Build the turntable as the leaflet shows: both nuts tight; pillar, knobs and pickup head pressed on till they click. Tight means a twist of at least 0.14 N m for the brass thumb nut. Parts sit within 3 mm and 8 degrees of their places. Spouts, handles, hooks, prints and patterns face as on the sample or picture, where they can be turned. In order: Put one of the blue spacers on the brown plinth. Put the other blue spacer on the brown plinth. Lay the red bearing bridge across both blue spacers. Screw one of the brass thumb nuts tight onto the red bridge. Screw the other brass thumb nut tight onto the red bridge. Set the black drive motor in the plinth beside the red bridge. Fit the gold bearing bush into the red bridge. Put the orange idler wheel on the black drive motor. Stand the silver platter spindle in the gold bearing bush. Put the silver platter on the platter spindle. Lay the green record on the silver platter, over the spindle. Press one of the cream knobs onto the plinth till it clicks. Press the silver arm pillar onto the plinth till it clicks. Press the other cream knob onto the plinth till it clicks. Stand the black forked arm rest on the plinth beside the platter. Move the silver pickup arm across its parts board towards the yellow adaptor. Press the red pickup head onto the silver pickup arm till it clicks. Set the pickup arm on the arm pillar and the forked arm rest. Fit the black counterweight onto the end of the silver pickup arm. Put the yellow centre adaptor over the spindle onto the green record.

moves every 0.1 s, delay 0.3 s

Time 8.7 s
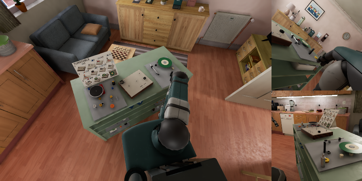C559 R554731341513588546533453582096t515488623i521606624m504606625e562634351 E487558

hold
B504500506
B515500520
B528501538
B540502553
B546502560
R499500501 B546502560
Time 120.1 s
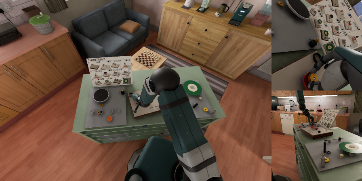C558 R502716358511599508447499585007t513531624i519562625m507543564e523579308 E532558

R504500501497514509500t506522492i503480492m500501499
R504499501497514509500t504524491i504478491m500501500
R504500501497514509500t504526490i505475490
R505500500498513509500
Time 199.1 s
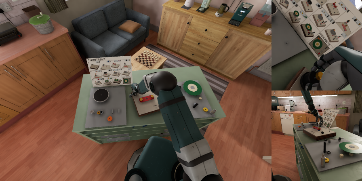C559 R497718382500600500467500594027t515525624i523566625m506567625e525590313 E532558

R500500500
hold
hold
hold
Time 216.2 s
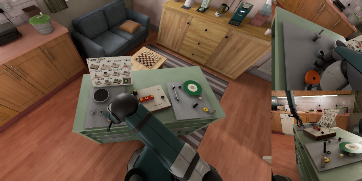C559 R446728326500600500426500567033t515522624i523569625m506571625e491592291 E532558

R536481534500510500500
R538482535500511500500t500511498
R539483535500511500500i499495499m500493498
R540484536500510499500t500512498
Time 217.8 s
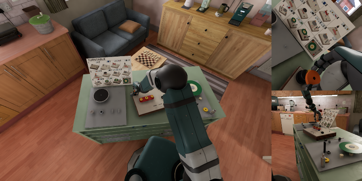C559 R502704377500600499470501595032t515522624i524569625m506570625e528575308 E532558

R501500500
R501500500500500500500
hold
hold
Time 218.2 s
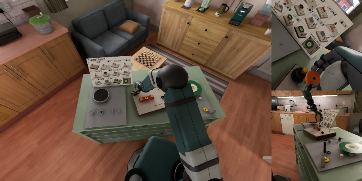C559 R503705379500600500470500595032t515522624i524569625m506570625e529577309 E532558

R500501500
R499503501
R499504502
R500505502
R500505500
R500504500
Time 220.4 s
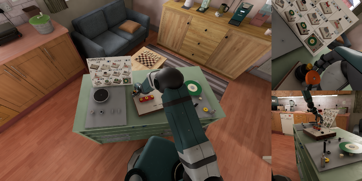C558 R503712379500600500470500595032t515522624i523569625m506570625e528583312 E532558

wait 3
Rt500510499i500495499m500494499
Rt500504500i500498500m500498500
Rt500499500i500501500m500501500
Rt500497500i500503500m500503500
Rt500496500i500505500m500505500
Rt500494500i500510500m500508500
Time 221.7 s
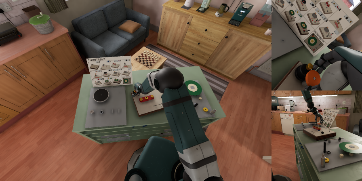C559 R503712379500600500470500595043t515517625i524574625m506576626e528583311 E532558

R500499500
R500491499
R497482498500499500500
R484478493500497500500
R469479487500494500500
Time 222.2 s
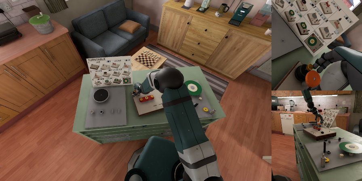C559 R503710379500600500470500595048t515515625i524578625m506578626e528581311 E532558

R459486482500491500500
R454493480500490500500
R453498480500491500500
R452501480500491500500
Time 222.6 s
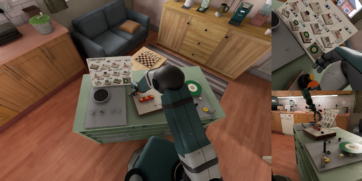C559 R492702374500600500462500593048t515515625i524578625m506578626e524575306 E532558

R452502479500490500500
R452503479500491500500
R452504479500491500500
R452504480500491500500
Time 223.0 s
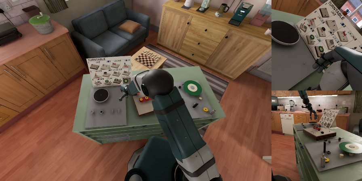C559 R472702366500600500449500586048t515515625i524578625m506578626e514576301 E532558

R452505479500491500500
R452505479500491501500
R453506479500492501500
R453506479500492501500
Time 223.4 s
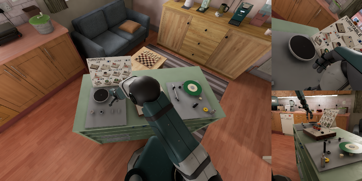C559 R451704358501600500438500578048t515515625i524578625m506578626e504580297 E532558

R453507479500492500500
R453508479500492500500
R455508480500492500500
R458508481500493501500
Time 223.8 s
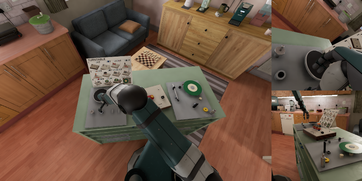C559 R431707349500600500428500570048t515515625i524578625m506578626e494586292 E532558

R464508484500495501500
R471509487500496501500
R480509490500497500500
R488508494500498500500
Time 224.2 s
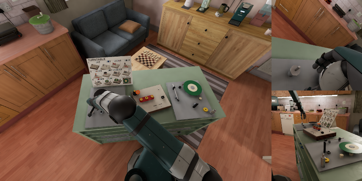C559 R413711342500600500422501562048t515515625i524578625m506578626e487595288 E532558

R494505497
hold
R500499500501500501500
hold
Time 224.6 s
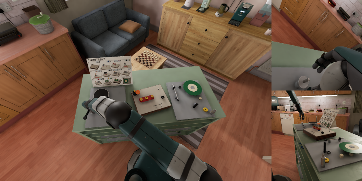C559 R407714339501600499420501560048t515515625i524578625m506578626e484601287 E532558

hold
R500508500t500502500m500499500
R500517500t501506499i500498499m500497499
R500521500t500501500i500499500m500499500
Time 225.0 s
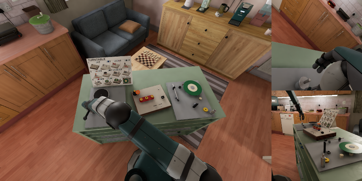C559 R407714339500600500420500560048t515515625i524578625m506578626e484601287 E532558

R501520500t500505500i500498500m500498500
R501517499500500500500t500499500m501500500
R500512500t500499500i500499500m500499500
R500506500m500501500
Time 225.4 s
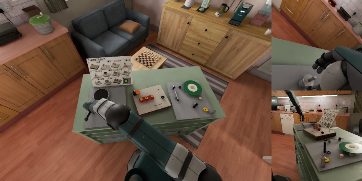C559 R407722339500600500420500560044t515518624i524577625m506577625e483608287 E532558

hold
hold
hold
hold
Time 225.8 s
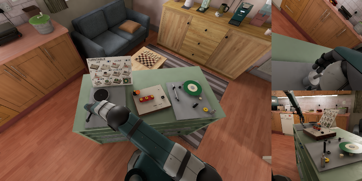C559 R407725339500600500420500560044t515518624i524576625m506577625e483611287 E532558

Rt500505500i500495500m500495500
hold
Ri500495500m500495500
Rt500504500i500495500m500495500
Rt500504500i500495500m500495500
Ri500495500m500495500
Rt500504500i500495500m500495500
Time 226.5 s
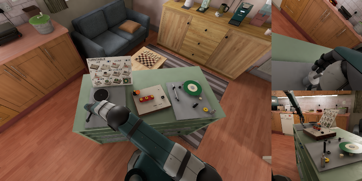C559 R407725339500600500420500560034t515522624i524571625m506572625e483611287 E532558

Rt500499500i500495500m500499500
Rt500503499i500499499m500498499
Rt501509498i499498499m500496498
Rt501513497i499497499m500495498
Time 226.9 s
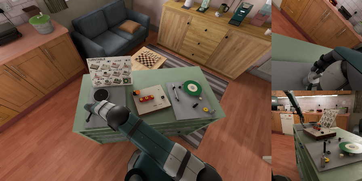C559 R407725339500600500420500560027t515524625i524566626m506567626e483611287 E532558

Rt501509498m500496498
R500499500t500509498i500495499m500495498
R500497500
R500494500
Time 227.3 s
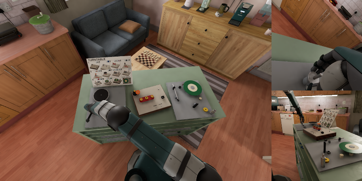C559 R407725339500600500420500560026t515526624i523566625m507567625e483611287 E532558

R500492500t500509498
R501490500t501510498
R501488500
R500487500t501512497i499494498m499494498
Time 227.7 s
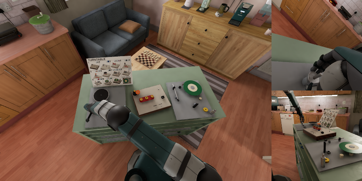C559 R407724339500600500420500560025t515526624i524566625m507567625e483609287 E532558

R500487500m499493498
R504485500
R510482502500501500500
R522482505500503500500
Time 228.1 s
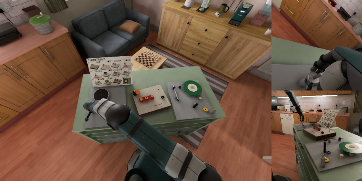C559 R407719339500600500420500560025t515526624i524565625m506567625e484604287 E532558

R538486509499505500500
R549489512500507500500
R553491513500507500500
R553493513500508499500
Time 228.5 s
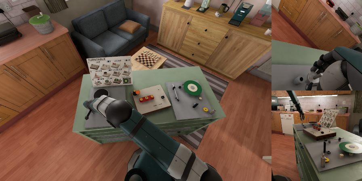C559 R412713340500600500421500561025t515526624i524565625m506566625e486597288 E532558

R553494513499508499500
R554494514499509499500
R554494514500509500500
R554494513500509500500
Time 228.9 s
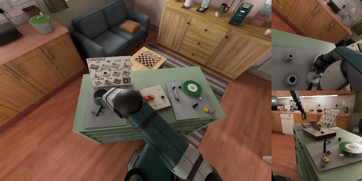C559 R436709346500600500429500571025t515526624i524565625m506566625e497583293 E532558

R554495513500509499500
R555495514500510499500
R555495515500510499500
R555495514500511499500
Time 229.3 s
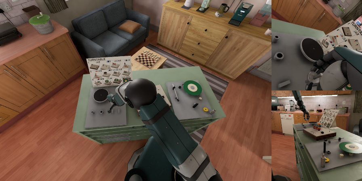C559 R459706351500600500440500580025t515526624i524565625m506566625e507576297 E532558

R554495514500511500500
R555496514500511500500
R555496514500511499500
R555497513500511499500
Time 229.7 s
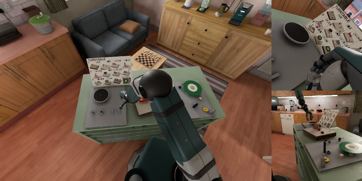C559 R479704356500600500451500587025t515526624i524565625m506566625e515572300 E532558

R553498513500511500500
R548499512500510500500
R542500510500509499500
R532502507500507499500
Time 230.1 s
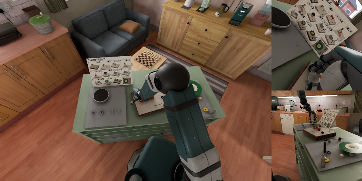C559 R505703362500600500468500595025t515526624i524565625m506566625e530569304 E532558

R521505505500504500500
R512505503500502500500
hold
R502500500
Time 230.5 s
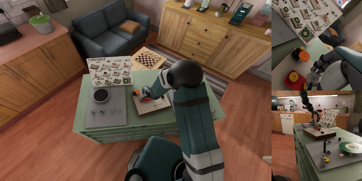C559 R520703366500600500480500598025t515526624i524565625m506566625e537569307 E532558

R501500500500500500500t500512497
hold
R500501500
R500503501
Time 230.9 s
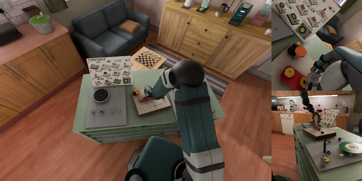C559 R523704366500600500481500598025t515526624i524565625m506566625e538570307 E532558

R500504502
R500504502
R500504501
R500505499
R500505499
